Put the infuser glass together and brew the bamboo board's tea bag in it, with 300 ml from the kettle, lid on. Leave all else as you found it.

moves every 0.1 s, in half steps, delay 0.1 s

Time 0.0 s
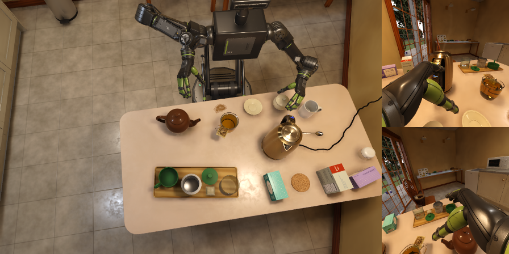C570 R505748388546564438441470425096t515488623i521606624m504606625r487607622l472604602e442736488 L621787395435568466486533593096t515512623i521394624m504394625r487393622l472396602e678823469

hold
R500496500 L500496500
R500488500e500488500 L500488500e500488500
R500476500e500476500 L500476500e500476502
R500464500e500464498 L502464500e500466502
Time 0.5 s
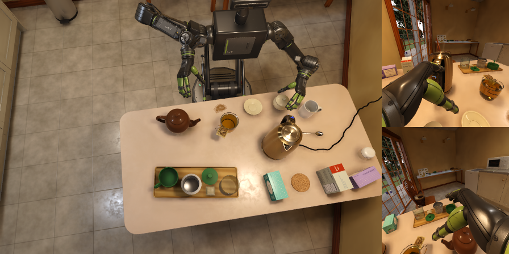C570 R505746388546564438441470425096t515488623i521606624m504606625r487607622l472604602e442735489 L621785395435568466486533593096t515512623i521394624m504394625r487393622l472396602e678822469

R502456500e500458500 L502456498e500458498
R502448498e504452502 L500448498e502450494
R500450498e502454502 L500450500e502452494
R500454500e500458500 L500456500e500458498
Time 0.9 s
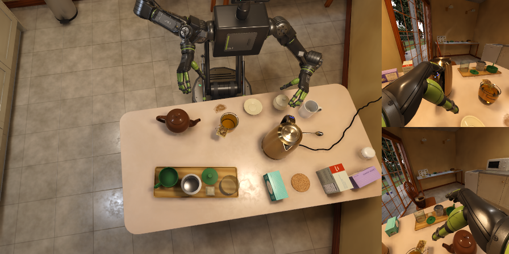C570 R505736388546564438441470425096t515488623i521606624m504606625r487607622l472604602e442726489 L621775395435568466486533593096t515512623i521394624m504394625r487393622l472396602e678813468

R500458500e500460500 L500458500e500460502
R500458500e500460500 L500458500e500458500
R500456500e500458500 L500456500e500458500
R500456500e500458500 L500456500e500458500
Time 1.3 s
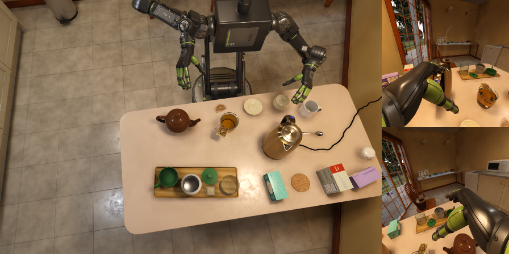C570 R505727388546564438441470425096t515488623i521606624m504606625r487607622l472604602e442717489 L621766395435568466486533593096t515512623i521394624m504394625r487393622l472396602e678804468

R500456500e500458500 L500456500e500458500
R502456500e500458500 L500458500e500458500
R502460500e500460500 L500460500e500460502
R500462502e500462500 L502462500e500462502
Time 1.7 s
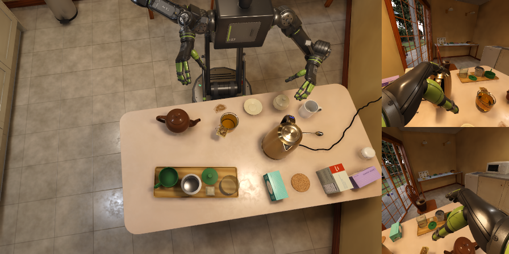C570 R505717388546564438441470425096t515488623i521606624m504606625r487607622l472604602e443707489 L621756395435568466486533593096t515512623i521394624m504394625r487393622l472396602e678794468

R500460502e498462500 L502462502e498462502
R500458500e500460500 L500458502e498460502
R500458500e500458500 L500456500e500458500
R500458500e500458500 L500456500e500458500
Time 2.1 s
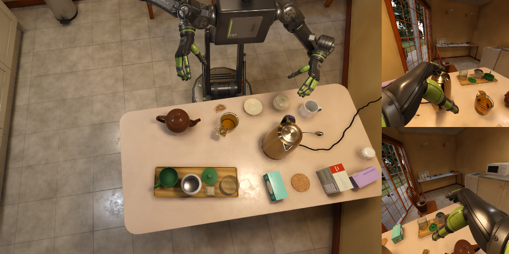C570 R505709388546564438441470425096t515488623i521606624m504606625r487607622l472604602e442699489 L621748395435568467486533593096t515512623i521394624m504394625r487393622l472396602e678786468

R500460502e498460500 L500460500e500460502
R500466502e496464498 L500468502e498466508
R500478502e496474496 L500478502e496476508
R500490500
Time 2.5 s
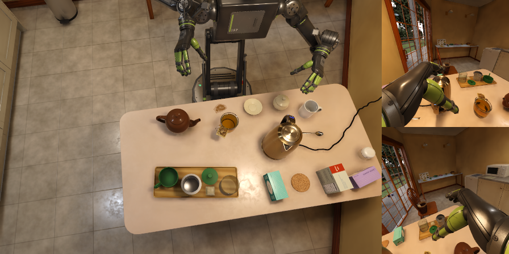C570 R505701388546564438441470425096t515488623i521606624m504606625r487607622l472604602e442690489 L621740395435568467486533593096t515512623i521394624m504394625r487393622l472396602e678777469

hold
hold
hold
hold
hold
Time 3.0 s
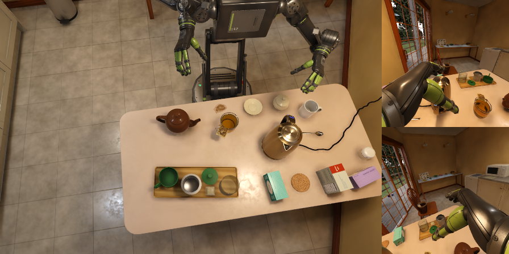C570 R505701388546564438441470425096t515488623i521606624m504606625r487607622l472604602e442689488 L621740395435568466486533593096t515512623i521394624m504394625r487393622l472396602e678776470

B503496495
B507489487
B513481476
B519473467
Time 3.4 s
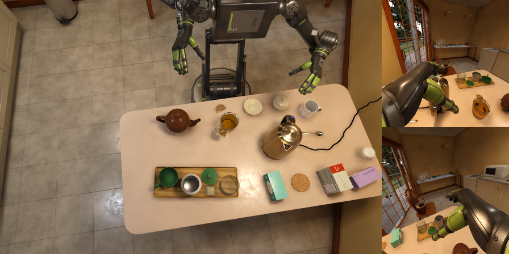C570 R500700388544564437439469427096t515488623i521606624m504606625r487607622l472604602e440689489 L616740392434568468488533594096t515512623i521394624m504394625r487393622l472396602e675776466

L490498494 B524465458
B528458450
R496500498 B531452443
B533448437
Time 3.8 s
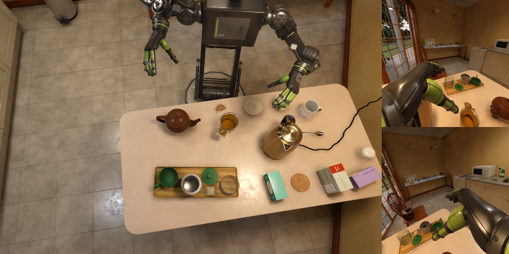C570 R469701386535564432430470436096t515488623i521606624m504606625r487607622l472604602e425689494 L585740374430568477501533595096t515512623i521394624m504394625r487393622l472396602e656776442

B534445433
B535443431
B536442431
B536443432
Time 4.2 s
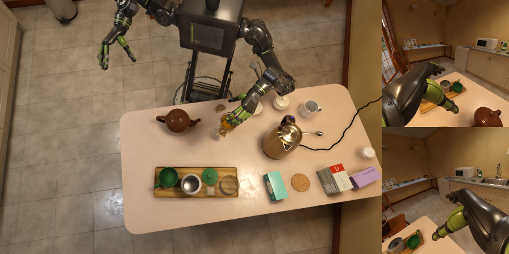C570 R424701392521564426418470451096t515488623i521606624m504606625r487607622l472604602e403689506 L535740357427568492520532592096t515512623i521394624m504394625r487393622l472396602e620776410

B535445434
B533448438
B530453443
B527459450
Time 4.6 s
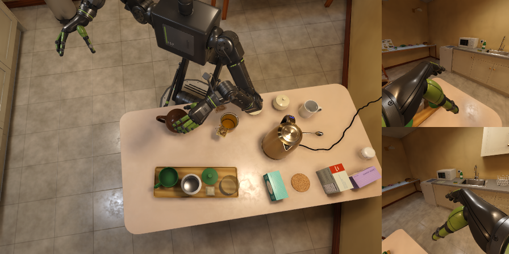C570 R381701406506564423410470468096t515488623i521606624m504606625r487607622l472604602e384689523 L483740350427568506538532587096t515512623i521394624m504394625r487393622l472396602e577776385

B523465458
B518473467
B513481476
B508489486
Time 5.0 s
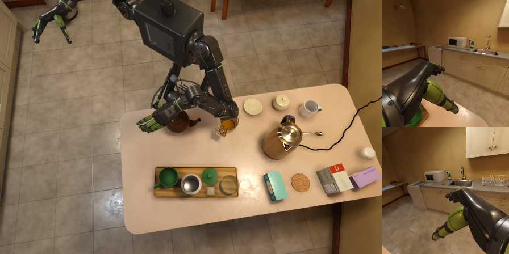C570 R357701419497564423407470479096t515488623i521606624m504606625r487607622l472604602e373689536 L452740351429568515548532581096t515512623i521394624m504394625r487393622l472396602e546776374

hold
hold
hold
hold
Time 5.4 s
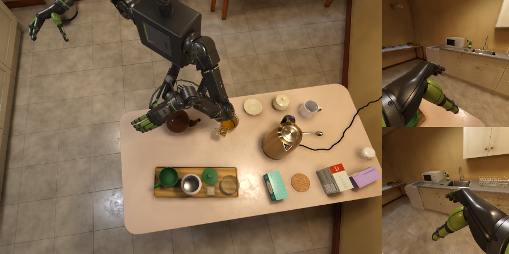C570 R356700420495564423407470480096t515488623i521606624m504606625r487607622l472604602e371688538 L449740352428568516549533581096t515512623i521394624m504394625r487393622l472396602e541776372

hold
hold
hold
hold
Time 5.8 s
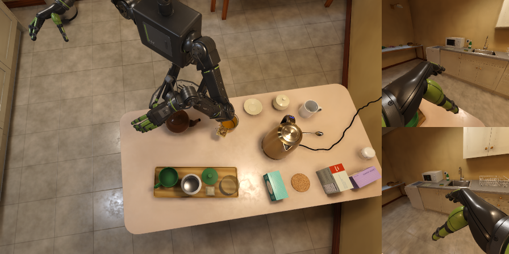C570 R355701420496564423407470480096t515488623i521606624m504606625r487607622l472604602e371689538 L449740352429568516549533581096t515512623i521394624m504394625r487393622l472396602e540776372

hold
Li500499500
Lt500505498i500493497m500497498r500499500
Lt500513493i500485492m500489494r500493496l500497498
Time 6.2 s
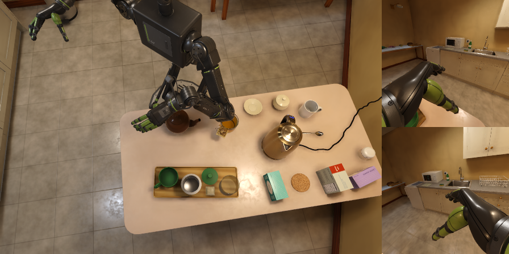C570 R355701420495564423407470480096t515488623i521606624m504606625r487607622l472604602e371689538 L449740352428568516549533581096t515512623i521394624m504394625r487393622l472396602e540776372

Lt501519488i500480487m500483489r500487492l499491494
Lt500519487i500481486m500483488r500484489l498483486
Lt498512489i500489490r500484488l498482484
Lt499506494i500494493m500492493
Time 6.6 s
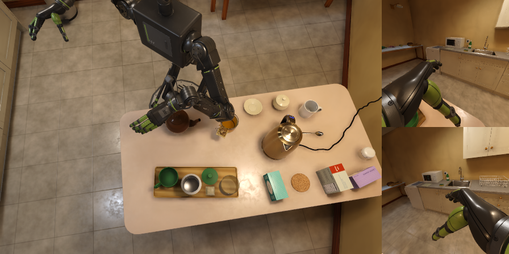C570 R355701420495564423407470480096t515488623i521606624m504606625r487607622l472604602e371689538 L449740352429568516549533581096t515533611i521374611m504376613r487378612l471383593e540776372

Lt500502497i500498497m500495496r500493494
Ll499497497
L506502498500498500500t500496504i500505504m500504504r500504503l501502502
L522510488502496500500
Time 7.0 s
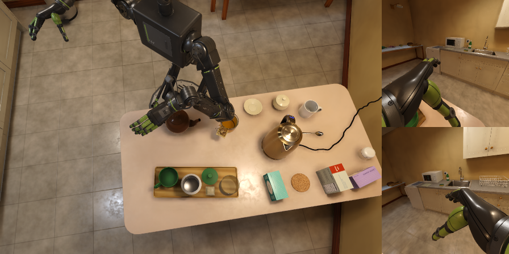C570 R355701420495564423407470480096t515488623i521606624m504606625r487607622l472604602e371689538 L449740351428568516549533581096t515536606i521371607m504370609r487369605l470376585e540776372

L540520478504492498500i500501500m500501500
L558530466506486496500t500491505i500504502m500503500
L570536460506482496500t500499501i500499500m500501500
L576540456506482496500t500494503i500504503m500504503
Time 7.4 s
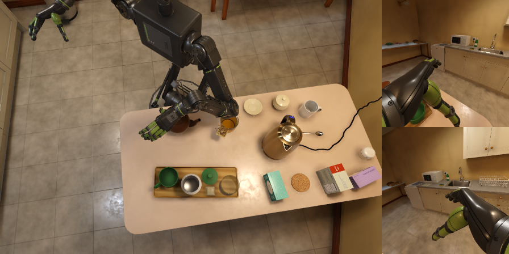C570 R355701420496564423407470480096t515488623i521606624m504606625r487607622l472604602e371689538 L458745345429569512543529586096t515529612i521376611m504374611r487374609l471379588e546778377

L578540452506482496500t501487506i500508504m500505503e528524550
L578542452508482496500t500504498i500500501m500500501
L578542452508480496500t500507497i500497499
L578542452508480496500m500497499
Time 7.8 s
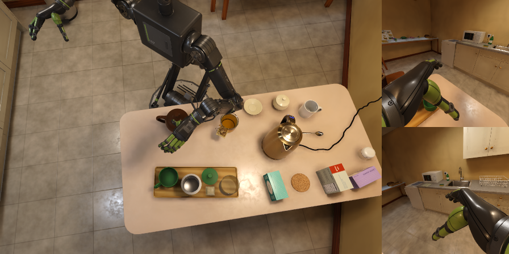C570 R355700421495564423407470480096t515488623i521606624m504606625r487607622l472604602e371689538 L476754335429570506531523592096t515525615i521378613m504377614r487374609l471379588e553783388

L578542452508480496500t500503498
L578542452506480494500
L578542452506482494500
L576542452508482496500
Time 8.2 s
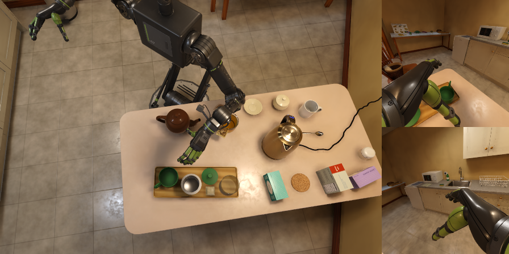C570 R355700421495564423407470480096t515488623i521606624m504606625r487607622l472604602e371689538 L493764324431572499518518597096t515531611i521376612m504375613r487374609l471379588e557785396

L576542454508480496500
L578542452506480494500
L578542452506480494500
L576542452506480496500
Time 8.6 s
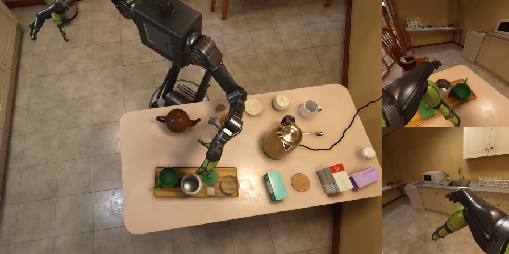C570 R356700420495564423407470480096t515488623i521606624m504606625r487607622l472604602e371689538 L510773313434575494504512599096t515531611i521376612m504375613r487374609l471379588e559785399

L576542452508480496500
L576542452508480496500
L576540452506480496500
L576540452506482494500
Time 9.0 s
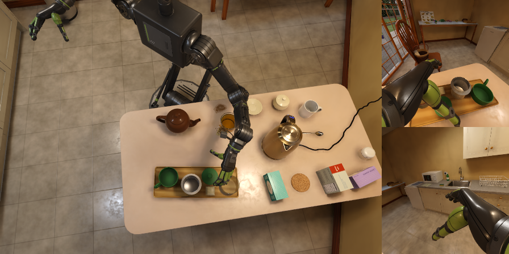C570 R356700420495564423407470480096t515488623i521606624m504606625r487607622l472604602e371689538 L527783303437577489490506599096t515531611i521376612m504375613r487374609l471379588e560784399

L576542452506480494500
L574544454506480496500
L564544456506482496500
L548544464506486496500
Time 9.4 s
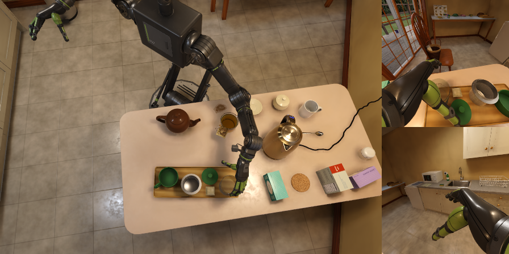C570 R356700420495564423407470480096t515488623i521606624m504606625r487607622l472604602e371689538 L544793292441579484476502597096t515531611i521376612m504375613r487374609l471379588e561781395

L528540472504490496500
L506534484
L494524494
L494512500
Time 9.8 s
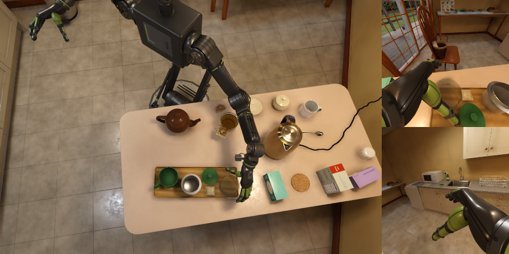C570 R356700420495564423407470480096t515488623i521606624m504606625r487607622l472604602e371689538 L549801287444581483471500596096t515531611i521376612m504375613r487374609l471379588e560779391

hold
L498496500500498500500
hold
hold
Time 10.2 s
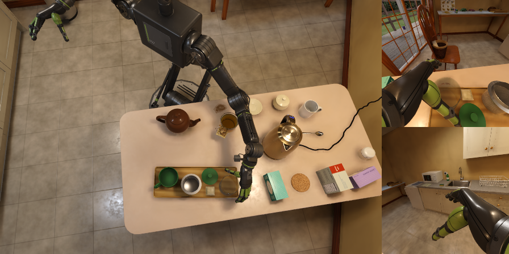C570 R356700420495564423407470480096t515488623i521606624m504606625r487607622l472604602e371689538 L549802287444581482470500595096t515531611i521376612m504375613r487374609l471379588e559780391

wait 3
L498496502
hold
L500496502
hold
hold
L500508506t500498502i500504503m500503503r500503503l500501501
L502520512t500491507i500512509m500512509r500512509l501508508
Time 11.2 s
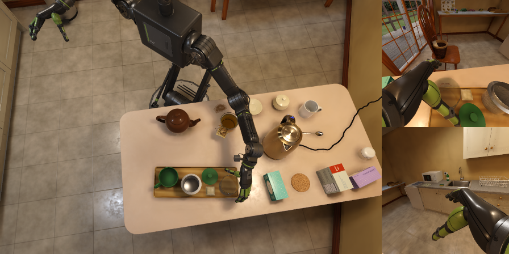C570 R356700420495564423407470480096t515488623i521606624m504606625r487607622l472604602e371689538 L549802287444581482470500595096t515531611i521376612m504375613r487374609l471379588e559780392

L502526512t500488508i500512509m500512509l501508508
L502526510i500513508m500513508r500513508l501509508
L502520506i500515506m500513505r500513505l501511508
L500512502t500497501i500514504m500513503r500512504l500510507
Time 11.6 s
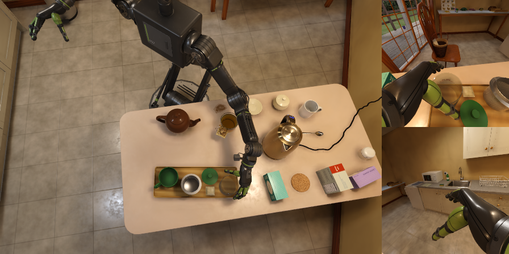C570 R356700420495564423407470480096t515488623i521606624m504606625r487607622l472604602e371689538 L549807289444581482470500595096t515521619i521388621m504388622r487387618l472387596e559782394

L498506500t500496502i500510502m500512501r500510502l500510506
Lt500489504i500507500m500511500r500512500l500508505
Lt500489504i500501500m500505500r500505500
Lt500489502m500499500r500504500
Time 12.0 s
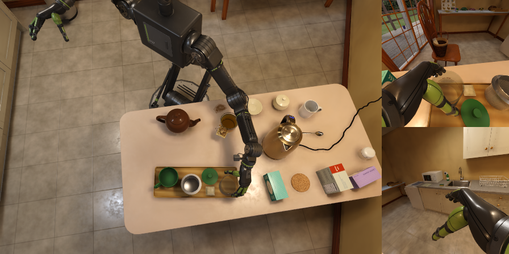C570 R356700420495564423407470480096t515488623i521606624m504606625r487607622l472604602e371689538 L549809289444581482470500595096t515515622i521402625m504403625r487402622l472400604e558783394

Lt500501500i500504501m500501500r500506500l501506503
Lt500497501i500509501m500505500l501507503
Lt500490502i500512501m500509500
Lt501483503m500507500
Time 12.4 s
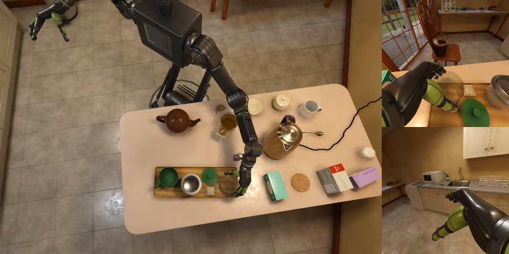C570 R356700420495564423407470480096t515488623i521606624m504606625r487607622l472604602e371689538 L549809289444581482470500595092t515511623i521405625m504404625r487409621l473406608e558783394

Lt500481504i500512500m500509500l500503501
Lt500481504i499513500m500509500r500502500l500504501
L500494500
L498478502i499512501
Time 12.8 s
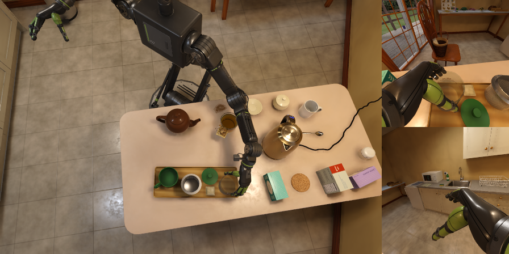C570 R356700420495564423407470480096t515488623i521606624m504606625r487607622l472604602e371689538 L549809289444581482470500595089t515510624i521406625m504406625r487410621l473412609e558783394

L492454502498502500500
L478428504498504500500
L464412506500504500500
L452404508500506500500
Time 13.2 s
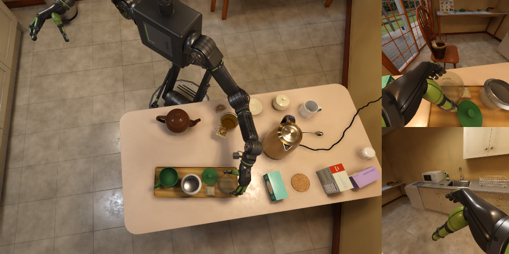C570 R356700420495564423407470480096t515488623i521606624m504606625r487607622l472604602e371689538 L546799289444581483472500596089t515510624i521406625m504406625r487410621l473413610e560781394

L444406510500508500500
L432414512500510500500
L422424512500510500500
R498500502 L412440512500510500500
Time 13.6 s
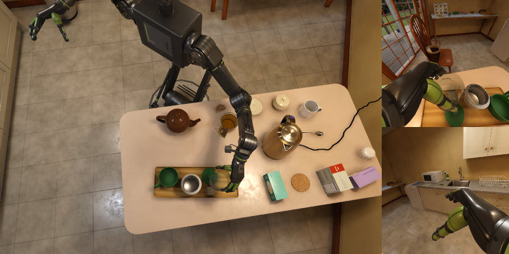C570 R356700420495564423407470480096t515488623i521606624m504606625r487607622l472604602e371689538 L533781291443581487477500597089t515510624i521406625m504406625r487410621l473413610e561777390

L404454514498512500500
L398472516498514500500
L396484516500514500500
L394492515500514502500
